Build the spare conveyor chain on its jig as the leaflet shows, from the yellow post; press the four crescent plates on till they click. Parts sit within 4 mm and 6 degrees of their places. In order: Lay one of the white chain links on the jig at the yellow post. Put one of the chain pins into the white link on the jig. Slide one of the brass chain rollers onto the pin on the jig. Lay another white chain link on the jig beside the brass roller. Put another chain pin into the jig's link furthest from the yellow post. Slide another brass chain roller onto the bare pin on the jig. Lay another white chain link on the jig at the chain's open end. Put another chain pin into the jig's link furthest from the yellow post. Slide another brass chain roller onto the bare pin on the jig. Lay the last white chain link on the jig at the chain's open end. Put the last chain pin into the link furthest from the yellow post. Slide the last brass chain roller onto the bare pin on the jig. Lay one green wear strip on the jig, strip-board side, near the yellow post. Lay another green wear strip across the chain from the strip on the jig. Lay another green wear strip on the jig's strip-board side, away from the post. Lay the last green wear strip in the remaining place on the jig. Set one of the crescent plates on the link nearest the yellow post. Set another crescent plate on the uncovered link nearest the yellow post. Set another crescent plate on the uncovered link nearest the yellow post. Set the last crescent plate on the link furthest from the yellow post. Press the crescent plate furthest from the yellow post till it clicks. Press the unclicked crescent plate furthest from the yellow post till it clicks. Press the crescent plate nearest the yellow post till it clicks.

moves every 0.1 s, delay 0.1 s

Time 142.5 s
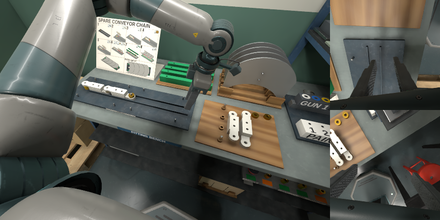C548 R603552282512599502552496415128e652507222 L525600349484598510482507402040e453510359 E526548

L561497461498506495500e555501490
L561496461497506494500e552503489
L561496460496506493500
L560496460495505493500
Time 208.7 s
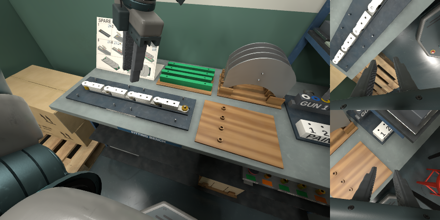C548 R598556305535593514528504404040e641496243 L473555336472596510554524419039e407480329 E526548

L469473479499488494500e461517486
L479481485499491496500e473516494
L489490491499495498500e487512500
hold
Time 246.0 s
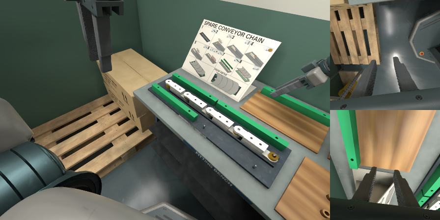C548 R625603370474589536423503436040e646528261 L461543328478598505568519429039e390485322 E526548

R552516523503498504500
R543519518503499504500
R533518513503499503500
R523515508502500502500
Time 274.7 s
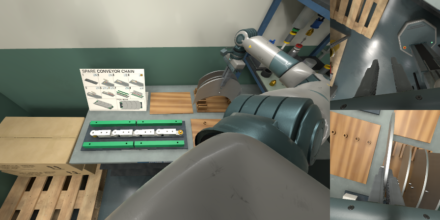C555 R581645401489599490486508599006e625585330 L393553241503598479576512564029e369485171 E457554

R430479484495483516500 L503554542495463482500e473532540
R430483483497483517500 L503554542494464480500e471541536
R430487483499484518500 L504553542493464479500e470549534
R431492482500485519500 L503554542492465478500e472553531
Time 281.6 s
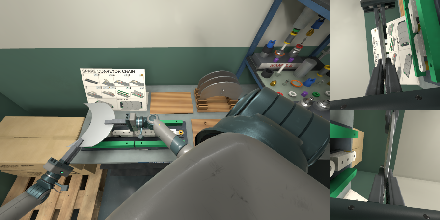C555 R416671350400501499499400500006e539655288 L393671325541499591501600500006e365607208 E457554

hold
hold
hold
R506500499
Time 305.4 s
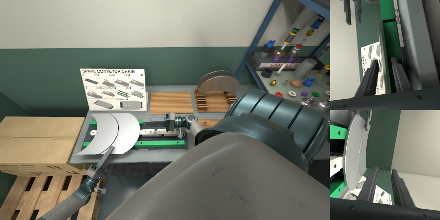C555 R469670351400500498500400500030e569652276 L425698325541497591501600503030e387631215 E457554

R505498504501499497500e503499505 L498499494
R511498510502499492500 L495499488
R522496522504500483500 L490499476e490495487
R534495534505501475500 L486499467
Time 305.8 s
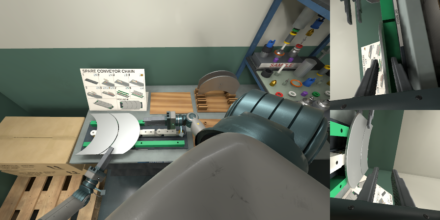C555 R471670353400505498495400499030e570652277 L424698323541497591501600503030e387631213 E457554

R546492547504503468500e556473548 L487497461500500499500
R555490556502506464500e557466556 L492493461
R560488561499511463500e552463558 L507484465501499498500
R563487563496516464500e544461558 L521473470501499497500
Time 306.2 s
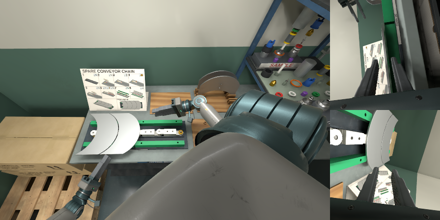C555 R486668369409541502459409496030e587644291 L420697310540497591502600503030e382629205 E457554

R564485562493520466500e534462555 L534464475501498497500
R565484561490524469500 L541459479501498499500
R565482559488528473500 L545458482500498501500
R565482556487531476500 L548460484
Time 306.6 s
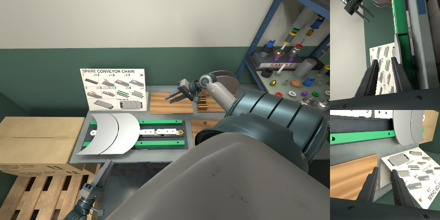C555 R507664390433573515429432516030e600631309 L431686302538496592504600503030e378626192 E457554

R565481552487533479500 L546462485500501501500
R564480548486534481500 L542466487500503501500
R564479545486535483500 L532474489500503501500e500498488
R564479542486536485500 L522482492500503502500
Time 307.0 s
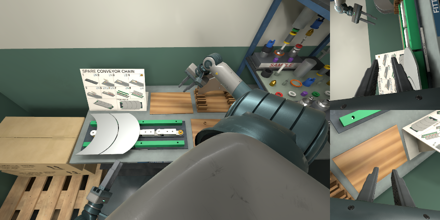C555 R529658408460589522428455553030e604620324 L446674298538497592502600502030e379626181 E457554

R566479539486537486500e497471537 L512490495500502501500
R569478536486537488500e497470535
R573479533486536489500e497469533
R577481530486535490500e505458531
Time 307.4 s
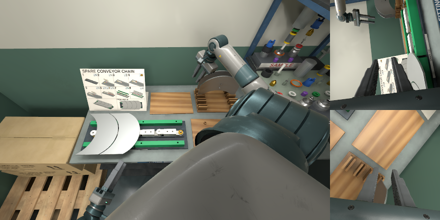C555 R551651421483597518453476585030e603610337 L450671297540498592501600501030e379625179 E457554

R580485526487532491500e510453527
R582489521487528492500
R579496515488522495500
R572501509490516497500
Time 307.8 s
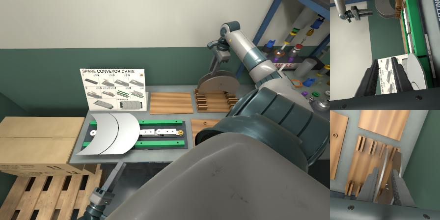C555 R578647431497600505485494599030e605596346 L450670296540498591501600502030e379625179 E457554

R555505503493510498500
R538505500496506499500
R520504499498502499500
hold
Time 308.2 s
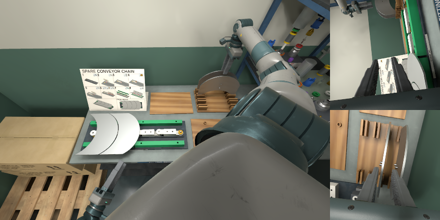C555 R596648432499600497498503600030e606588350 L450670296540498591501600502030e378625179 E457554

hold
hold
hold
hold
R499498498 L500500499
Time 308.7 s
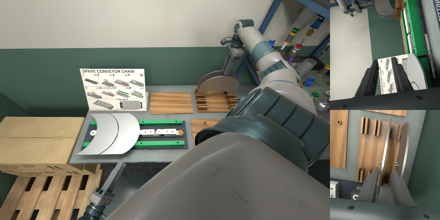C555 R597649433500600496498504600030e606588351 L450670296540498591501600502030e378625179 E457554

R499498497
hold
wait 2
R499503497502501500500
R500508495503502500500
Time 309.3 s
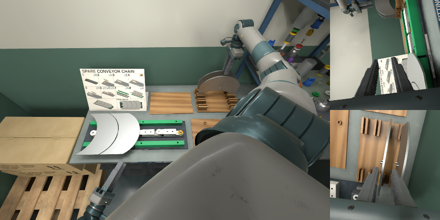C555 R597649432500600496498504600030e606588350 L450671296540498591501600502030e378625179 E457554

R500519493504502500500
R500528493504501500500
R500535495
R500537497
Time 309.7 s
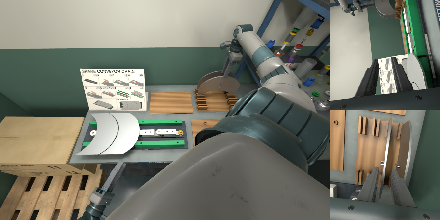C555 R597654431500600500499500600030e608592347 L450671297540498591501600502030e378625179 E457554

R500531498e490516499
R500523499
R499512499
hold
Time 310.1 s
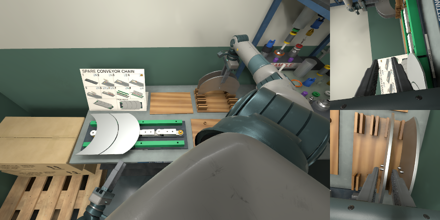C555 R597666431499600501499499600030e606597345 L450671297540498591501600502030e378625179 E457554

hold
hold
R500499498500500500470 L500500498
hold
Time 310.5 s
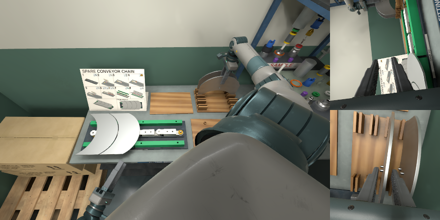C555 R597667431500600501499499600030e605598345 L450671297540498591501600502030e378625180 E457554

hold
hold
R500496499 L500499499
R500492499
R500486499
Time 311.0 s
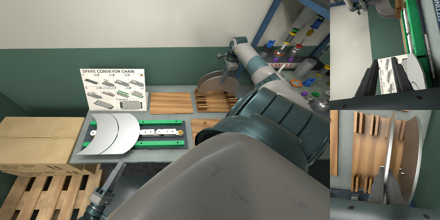C555 R597667431500600500499500600006e605598345 L450671296540498591501600502030e379625180 E457554

R500479499
R500473499
R500472499
R500470499
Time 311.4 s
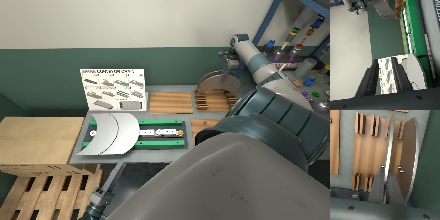C555 R597663430500600500499500600006e606596345 L450671296540498591501600502030e378625179 E457554

R500471499
R500473499
R500477499
R500484498
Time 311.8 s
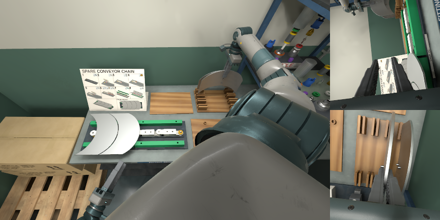C555 R597654431500600501499499600006e608592345 L450671296540498591501600502030e378625179 E457554

hold
hold
hold
R494492495501499501500
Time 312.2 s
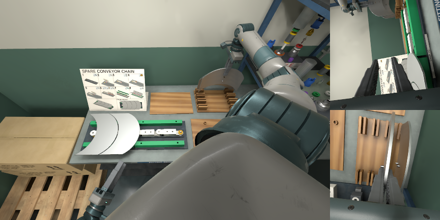C555 R597651431500600501499499600006e609591346 L450671296540498591501600502030e378625179 E457554

R486488492501497503500
R472482486501492505500e501508494
R459478481501488508500e504505493
R445478477502484510500e506504491
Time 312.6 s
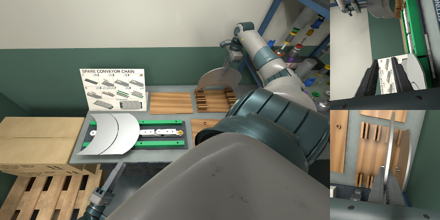C555 R591648428496600502494498600006e610592344 L450671296540498591501600502030e378625179 E457554

R436479475503483513500e506506490
R431484473504482514500
R430488472506482515500
R432491473507482515500
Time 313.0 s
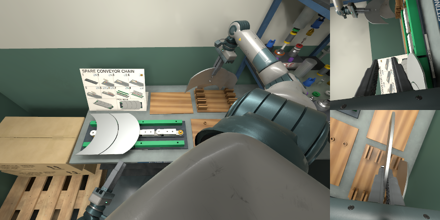C555 R571643421482598503475492597006e612594341 L450671296540498591501600502030e378625179 E457554

R434494473508482516500
R438497472509483516500
R441500471510484517500
R445503470511484517500
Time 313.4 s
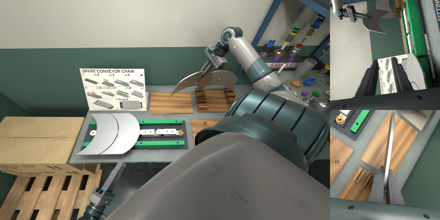C555 R549642412464593507459478588006e610604336 L450671296540498591501600502030e378625179 E457554

R447505467511484517500e486541469
R448509463511484517500
R449512458511485517500
R451516453511485517500
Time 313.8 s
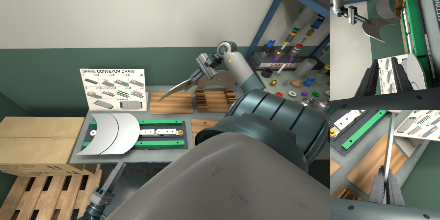C555 R531645401446583510449458575006e606617326 L450671296540498591501600502030e379625179 E457554

R453518450511485517500
R455519448511485518500
R457520448511485518500
R460520450511486518500
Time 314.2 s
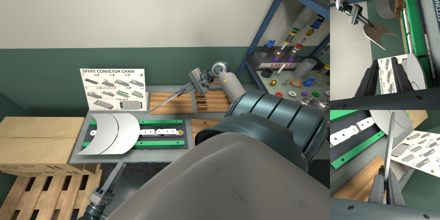C555 R515652385429570509447439559006e601630310 L450671296540498591501600502030e379625179 E457554

R462520452511486517500e477529450
R465520456511487518500
R467519460512487518500
R470518465512488519500
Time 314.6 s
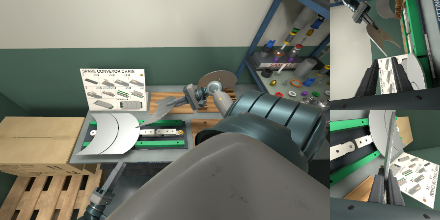C555 R503660370416553504453422542006e594640293 L450671297540498591501600502030e379625180 E457554

R473516468513489519500
R476514472513491520500
R477512474513493520500
R479510477513495520500
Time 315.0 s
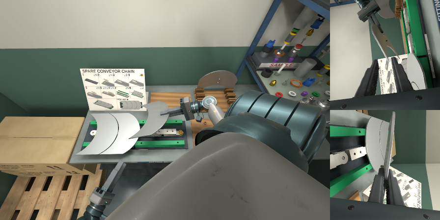C555 R493666360406533499467409524006e586646281 L450671297540498591501600502030e379625180 E457554

R481508479513496520500e465514479
R484506482513497520500
R486503485512499519500
R490502489509500515500
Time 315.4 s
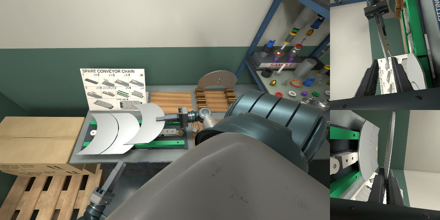C555 R487669354401512498488401508006e575650274 L450671297540498591501600502030e379625180 E457554

R493500492506500511500
hold
hold
R500498499501500502500
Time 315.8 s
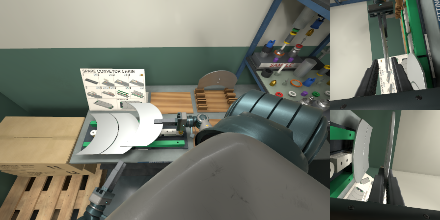C555 R485670351400501498499400501006e569652271 L450671297540498591501600502030e379625180 E457554

hold
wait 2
L503499504
L505499511
L510499525499500501500
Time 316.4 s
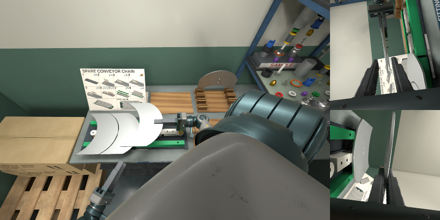C555 R484670351400501498499400500006e569652271 L450671297540498591501600502030e379625180 E457554

L514499536498500501500
L518498545
L520499547
L520499546499500500500
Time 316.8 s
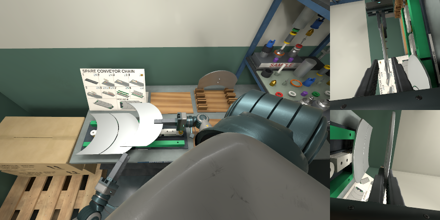C555 R484670351400501498499400500006e569652271 L454671307541499591501600500030e383629187 E457554

L519499542e518513534
L515499533
L511499523
L506499512
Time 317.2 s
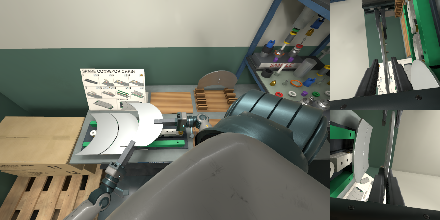C555 R484671351400501498499400501006e569652271 L460671322541500591501600500030e388635198 E457554

hold
hold
hold
hold
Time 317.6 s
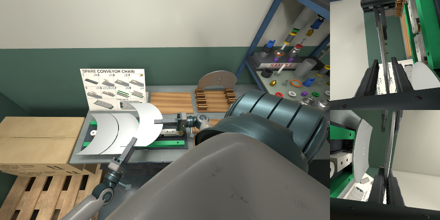C555 R484671351400501498499400500006e569652271 L462671326541500591501600499030e390636200 E457554

L501499499500500500470
hold
hold
hold
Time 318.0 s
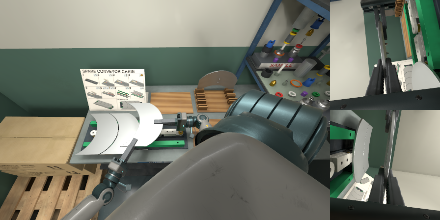C555 R484671351400501498499400501006e569652271 L462671326541500591501600499006e390636200 E457554

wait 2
R500498499500500501524
hold
L500499499
hold
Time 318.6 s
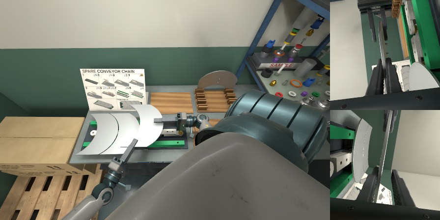C555 R484670351400500498500400501030e569652271 L462672325541504591500600496006e391636199 E457554

R505500498
R513499499
R527499499
R542499500
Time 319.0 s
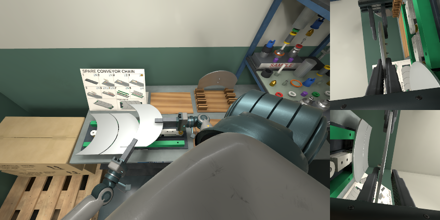C555 R487670351400500498500400501030e569652271 L462672325541503591500600497006e391636199 E457554

R548499500 L501499499
R542499500e520494500 L501507499
R529498499 L500518499504500498500
L499530499504500497500
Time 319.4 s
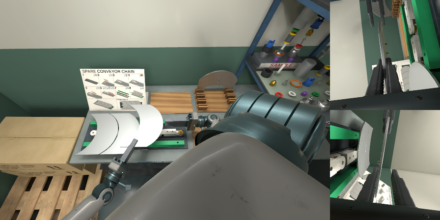C555 R501670352400500498500400501030e577649271 L462673326541503591500600497006e390636200 E457554

L498539498504500496500
L499544497503500496500
L499539498
L500531498502500497500
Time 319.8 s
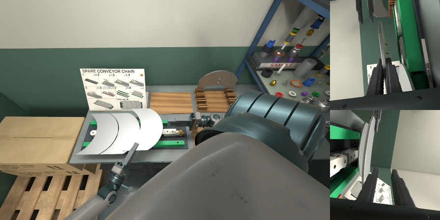C555 R503670351400500498500400501030e579649271 L461687325541499591503600500006e393637207 E457554

L500520498
L500509498
hold
hold
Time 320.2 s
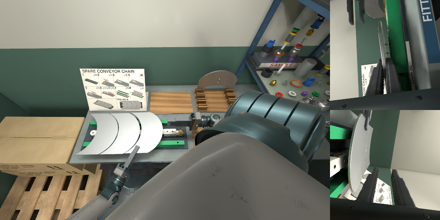C555 R503670351400500498500400501030e579649271 L461695325541500591504600498006e397639211 E457554

hold
hold
hold
L500495499
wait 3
